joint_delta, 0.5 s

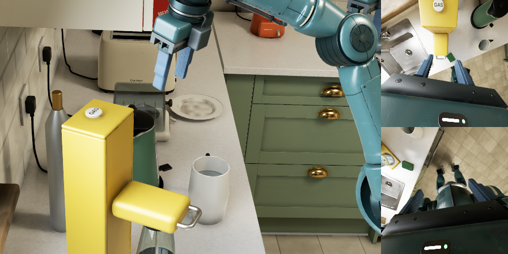R joints 160 6 -108 72 -22 106 -115, 288 11 1435, 0 0 -100, 0 -100 0, 110. L joints 150 0 110 53 38 104 136, 415 471 1446, 19 5 -98, 13 -99 -2, 53. Torso joints 478. Camera -255 1216 1924, 55 -67 -50, -74 -66 6

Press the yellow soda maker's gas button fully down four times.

R500500500500500500500500 L422551519464603315605447
